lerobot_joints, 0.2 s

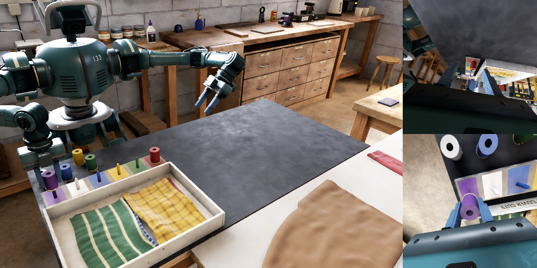R joints 93 46 -88 92 -88 94 -135, 501 -241 88, -1 0 -100, -1 100 0, 35. L joints 89 64 -76 77 127 -95 -77, 479 325 170, -7 -64 -76, 100 -10 0, 58. Torso joints 291. Base. Camera 1314 -293 651, -70 51 -50, 58 81 2
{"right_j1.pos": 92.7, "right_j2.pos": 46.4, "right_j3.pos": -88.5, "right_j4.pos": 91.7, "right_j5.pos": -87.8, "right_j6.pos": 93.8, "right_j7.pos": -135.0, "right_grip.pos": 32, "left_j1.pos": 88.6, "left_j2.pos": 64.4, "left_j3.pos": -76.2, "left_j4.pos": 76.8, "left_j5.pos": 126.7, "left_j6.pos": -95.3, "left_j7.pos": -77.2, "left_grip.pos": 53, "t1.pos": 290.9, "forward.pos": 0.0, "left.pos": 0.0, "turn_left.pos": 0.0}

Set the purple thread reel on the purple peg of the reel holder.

{"right_j1.pos": 92.1, "right_j2.pos": 46.5, "right_j3.pos": -88.7, "right_j4.pos": 91.8, "right_j5.pos": -88.3, "right_j6.pos": 93.2, "right_j7.pos": -135.0, "right_grip.pos": 26, "left_j1.pos": 88.6, "left_j2.pos": 64.4, "left_j3.pos": -76.2, "left_j4.pos": 76.8, "left_j5.pos": 126.7, "left_j6.pos": -95.3, "left_j7.pos": -77.2, "left_grip.pos": 53, "t1.pos": 290.9, "forward.pos": 0.1, "left.pos": -0.1, "turn_left.pos": 0.0}
